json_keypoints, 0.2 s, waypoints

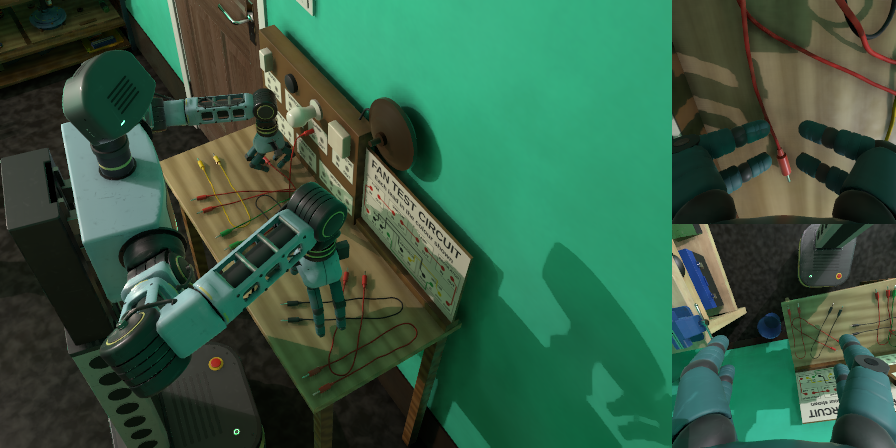R 315 -354 436, 0 0 -100, 0 100 0, 112, tips 19 -66 131, 19 66 131, -19 66 131, -19 -66 131. L 438 361 17, 0 -9 -100, -100 -5 1, 24, tips 19 20 109, 19 -20 109, -19 -20 109, -19 20 109. Base. Camera 103 -936 1382, 25 59 -77, 93 -37 2
{"right": {"points": [315.5, -354.6, 556.2, 315.2, -420.3, 436.1, 315.2, -288.6, 436.3], "thumb": [18.6, -65.9, 131.2], "index": [18.6, 65.7, 131.2], "middle": [-18.6, 65.7, 131.2], "ring": [-18.6, -65.7, 131.2]}, "left": {"points": [438.2, 371.8, 136.3, 416.1, 360.3, 16.9, 459.9, 362.4, 16.6], "thumb": [18.6, 20.1, 108.9], "index": [18.6, -20.0, 109.4], "middle": [-18.6, -19.7, 109.0], "ring": [-18.6, 19.7, 108.9]}, "base": [0.0, 0.0, 0.000]}

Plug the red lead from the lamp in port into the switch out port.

{"right": {"points": [315.4, -354.5, 556.3, 315.2, -420.2, 436.2, 315.2, -288.5, 436.4]}, "left": {"points": [440.2, 375.1, 130.1, 423.9, 361.7, 10.4, 461.6, 368.7, 10.6], "thumb": [18.6, 17.2, 108.4], "index": [18.6, -16.5, 108.4], "middle": [-18.6, -16.3, 108.5], "ring": [-18.6, 16.2, 108.4]}}
